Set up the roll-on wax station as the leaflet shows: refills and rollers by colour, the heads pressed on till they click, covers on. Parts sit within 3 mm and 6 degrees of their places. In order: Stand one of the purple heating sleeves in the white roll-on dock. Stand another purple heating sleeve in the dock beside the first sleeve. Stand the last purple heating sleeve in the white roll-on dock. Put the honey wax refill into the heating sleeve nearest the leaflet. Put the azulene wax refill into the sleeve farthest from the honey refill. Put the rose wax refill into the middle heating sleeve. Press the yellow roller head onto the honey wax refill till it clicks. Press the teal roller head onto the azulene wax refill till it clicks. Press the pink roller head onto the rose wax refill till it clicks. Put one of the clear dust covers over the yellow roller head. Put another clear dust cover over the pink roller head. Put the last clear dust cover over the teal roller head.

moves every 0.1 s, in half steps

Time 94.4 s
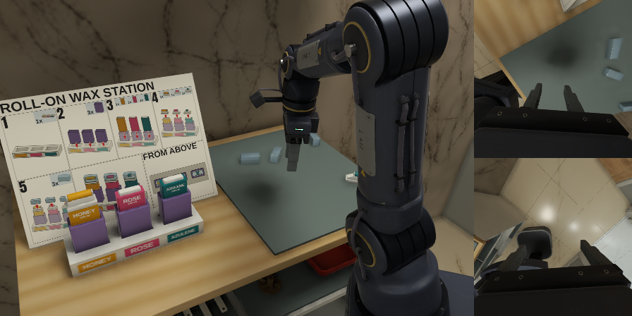C532 R711588425500600500596500472110e692532349 L535620435499600500505500600044e544529365

L604518547500518498500
L602518545502518500500
L604518547502518500500
L602520547500516498500
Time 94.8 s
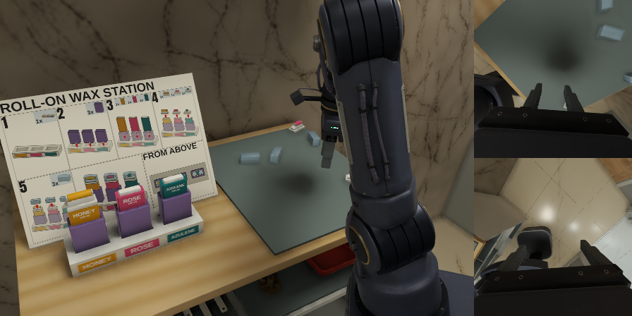C532 R711588425500600500596500472110e692532349 L558624445499600500519500598044e538531378

L598524545500514498500
L588530540502512498500
L576536532502508498500e494526586
L549538522502504500500
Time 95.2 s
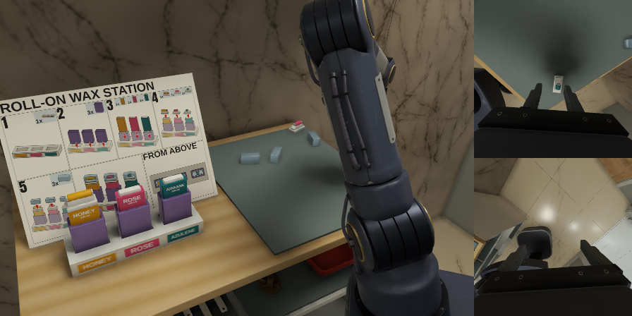C532 R711588425500600500596500472110e692532349 L577631454500600500527500596044e536536397

L527534513
L512524503
L504516500
L500508500
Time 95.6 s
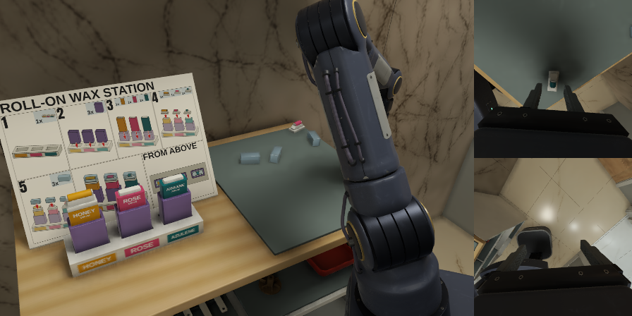C532 R711588425500600500596500472110e692532349 L581637455500600500528500596044e536538404

hold
hold
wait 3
L498500496
hold
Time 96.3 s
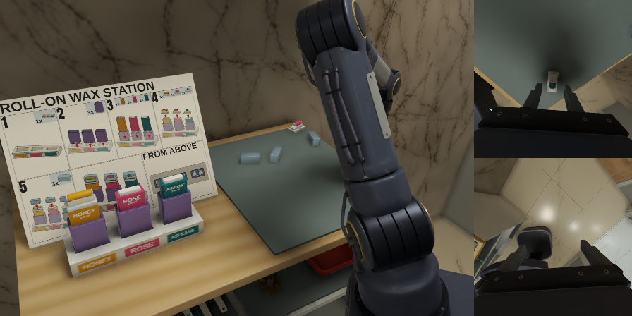C532 R711588425500600500596500472110e692532349 L580637456500600500528500596044e536538404

hold
hold
L498512498500502500500
L498528496
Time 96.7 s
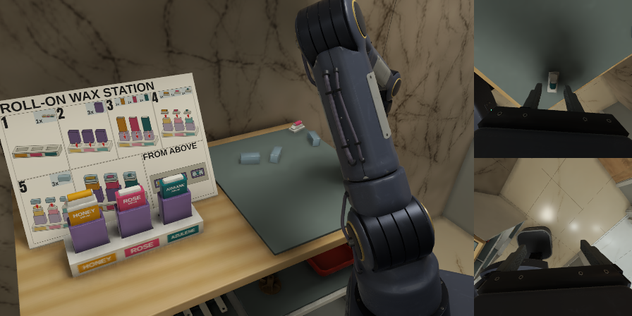C532 R711588425500600500596500472110e692532349 L580638455500600500528500596044e536539405

L498536496
L500534498
L500524500
L500514498
